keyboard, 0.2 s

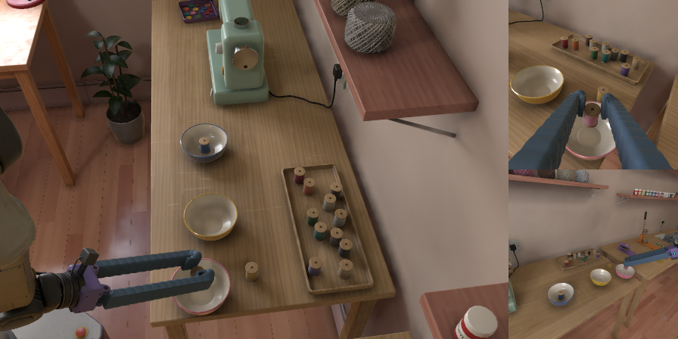R -126 999 559, 67 58 46, 57 -1 -82, 31. Camera 1129, 1 75 66, 100 -1 0

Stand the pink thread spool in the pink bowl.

> x6
